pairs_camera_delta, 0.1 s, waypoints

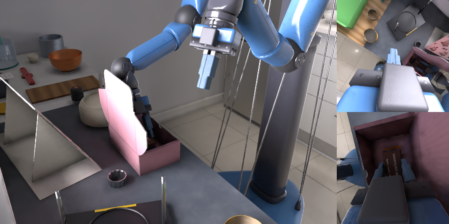R -83 79 1024, 27 96 6, -85 27 -46, 47. L 80 -63 710, -24 97 10, -84 -26 48, 0. Base. Camera 1421, -1 -87 -48

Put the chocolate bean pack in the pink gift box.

R: position x=+0 y=+5 z=+2 rotation rx=+0.0 ry=-0.6 rz=+0.2 grip=+12 | L: position x=+0 y=-1 z=+0 rotation rx=+0.0 ry=-0.1 rz=+0.2 grip=+1 | base forward=+0 left=+0 turn_left=+0.0
